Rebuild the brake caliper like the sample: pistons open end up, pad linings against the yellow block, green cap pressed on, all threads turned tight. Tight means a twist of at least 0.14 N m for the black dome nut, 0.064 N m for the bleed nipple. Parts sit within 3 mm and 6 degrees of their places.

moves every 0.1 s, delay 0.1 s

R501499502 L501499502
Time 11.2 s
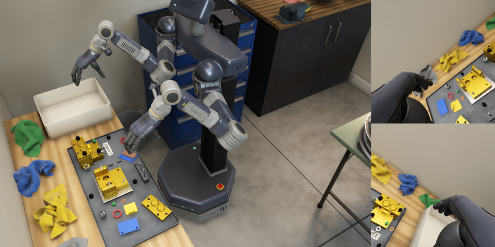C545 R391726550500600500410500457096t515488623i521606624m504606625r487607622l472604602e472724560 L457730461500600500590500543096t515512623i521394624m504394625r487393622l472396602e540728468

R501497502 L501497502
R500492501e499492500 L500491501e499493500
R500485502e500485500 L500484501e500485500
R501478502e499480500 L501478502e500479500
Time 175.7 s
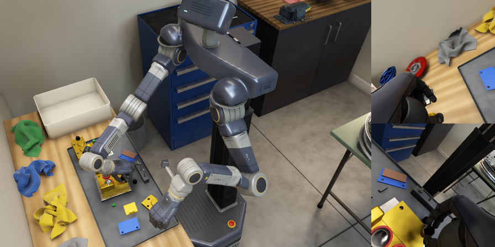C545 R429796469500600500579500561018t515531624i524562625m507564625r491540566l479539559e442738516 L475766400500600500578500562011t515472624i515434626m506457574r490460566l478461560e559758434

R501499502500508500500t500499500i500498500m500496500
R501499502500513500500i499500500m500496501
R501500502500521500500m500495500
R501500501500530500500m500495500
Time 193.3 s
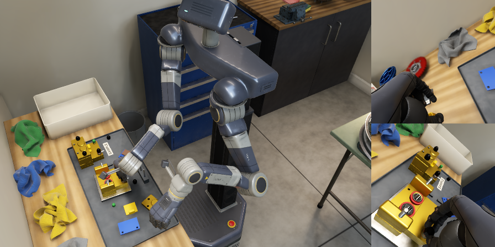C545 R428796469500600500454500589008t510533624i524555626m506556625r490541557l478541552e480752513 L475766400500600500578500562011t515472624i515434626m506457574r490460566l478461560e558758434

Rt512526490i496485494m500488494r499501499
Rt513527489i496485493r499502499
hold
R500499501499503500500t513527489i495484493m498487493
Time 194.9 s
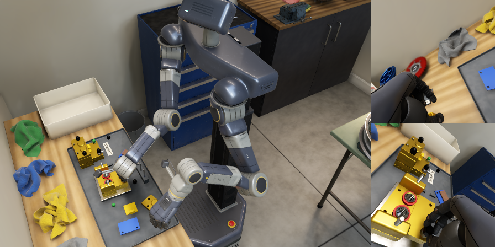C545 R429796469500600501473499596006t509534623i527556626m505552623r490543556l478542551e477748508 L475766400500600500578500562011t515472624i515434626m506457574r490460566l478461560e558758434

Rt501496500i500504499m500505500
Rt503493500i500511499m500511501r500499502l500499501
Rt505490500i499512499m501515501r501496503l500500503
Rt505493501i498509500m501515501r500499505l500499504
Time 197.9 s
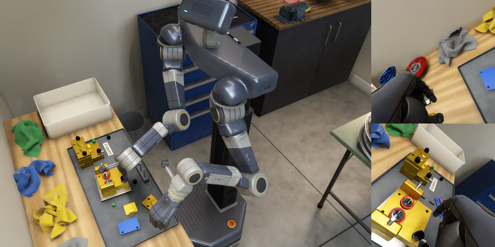C545 R430789472500600501454499589045t515505624i515586626m506543575r490540566l478539560e487749509 L475766400500600500578500562011t515472624i515434626m506457574r490460566l478461560e558758434

R509497520502467501500t500512500i500489500e524529538
R508497520502466501500t500510500i500488500e513530544
R508497520501466501500t500509500i500488500
R509497520501467502500t500509500i500494500
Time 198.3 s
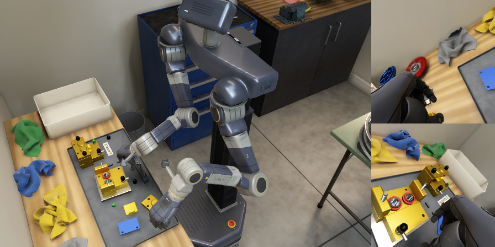C545 R434788480498600502416497554024t515519624i515572626m506543574r490540566l478539560e498761525 L475766400500600500578500562011t515472624i515434626m506457574r490460566l478461560e558758434

R510497519500467502500t500505500
R510498519500466501500t501506499i501491498m500500499r500500499l501500499
R509499520501466501500t500501500i500498500m500501500r500500501l501500500
R509502520500467501500t501506498i501493498r500500499
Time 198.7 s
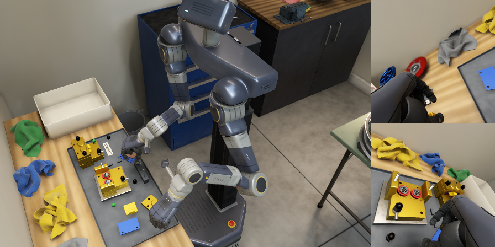C545 R438787489495600500400495505012t515527624i516564625m506543574r490540566l479539559e495772550 L475766400500600500578500562011t515472624i515434626m506457574r490460566l478461560e558758434

R508510518500471501500t501518495i502485495m500500497r500500498l500500498
R506517515500476501500t500501500i500499500m500499500r499500500l500500501
R504519510500485500500t500507498i500494498m500500498r500500499l500500499e481495538
R502517505500494500500t499491503i498511503m500500502r500500502l500500501e493496520
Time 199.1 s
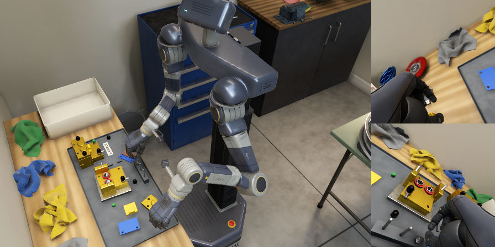C545 R441793495493600498407493464000t516536622i517556623m506543573r490540565l479539559e481773576 L475766400500600500578500562011t515472624i515434626m506457574r490460566l478461560e558758434

R501510502e498498508
Rr500500501e500500502
Rt500497501
hold
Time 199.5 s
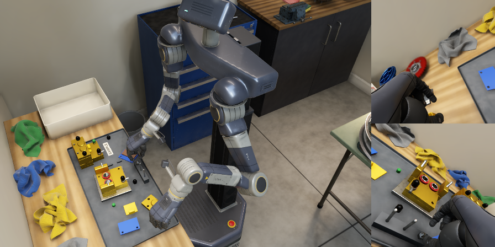C545 R441796496493600498408493462010t515529624i515564625m506544574r490540566l478539559e479772582 L475766400500600500578500562011t515472624i515434626m506457574r490460566l478461560e558758434

hold
hold
R501502501499495499500
R502505501499490499500
R501512502500492500500
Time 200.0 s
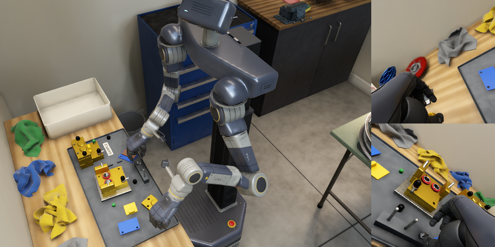C545 R441797496494600497410493457011t515528625i515564625m506544574r490540566l478539559e479772583 L475766400500600500578500562011t515472624i515434626m506457574r490460566l478461560e558758434

R500517502500496500500
R500515502
R501509501
R501504501
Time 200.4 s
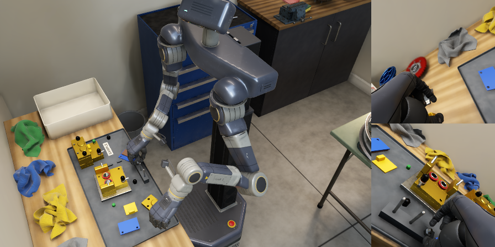C545 R441803496495600497412494452011t515528625i515564625m506544574r490540566l478539559e477770588 L475766400500600500578500562011t515472624i515434626m506457574r490460566l478461560e558758434

hold
hold
Rt500506500i500497501
hold
Rt500506500i500495500
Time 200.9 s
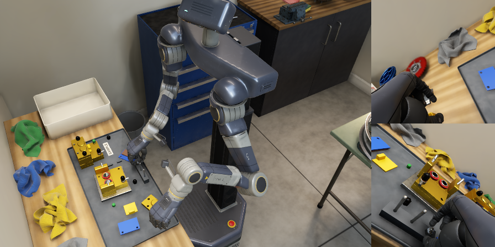C545 R441804496494600497412493452008t515531625i515564626m506543574r490540566l478539559e477770588 L475766400500600500578500562011t515472624i515434626m506457574r490460566l478461560e558758434

Rt500505500i501493500
Rt500505500i501493500
Rt500502499i500497499
Rt501506498i501494497m500500499r500500499l501500499
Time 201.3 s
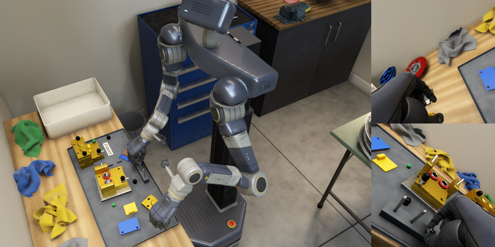C545 R441804496494600496412493452002t515535625i516559627m506543574r490540566l478539559e477770588 L475766400500600500578500562011t515472624i515434626m506457574r490460566l478461560e558758434

Rt501511496i501490496m500500497r500500497l501500497
R500499501
R500494501i502490497m500500497r500500497
R500487501500499500500m500500497r500500497l501500497
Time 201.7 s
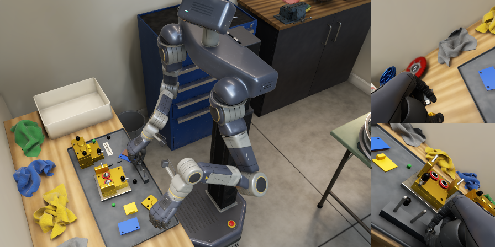C545 R441804496494600497412494452001t515535624i516559626m506544572r490540563l479539557e477770588 L475766400500600500578500562011t515472624i515434626m506457574r490460566l478461560e558758434

R500481501500495501500m500500497
R499480500500490500500m500500497r500500497
R496484499500481500500m500500497r500500497l500500498e497498506
R494489498500471500500e495496510
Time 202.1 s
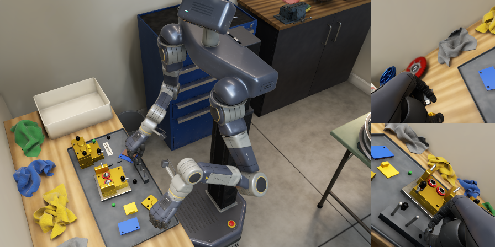C545 R441796495495600496419494442001t515536624i516559626m506544568r490540560l479539554e478770587 L475766400500600500578500562011t515472624i515434626m506457574r490460566l478461560e558758434

R494494498500466500500m500500497r500501497l500501498e496497509
R493498498500465500500e496499503
R493500498500465500500t502510497m500500497e496502494
R494499498499467500500e498505485
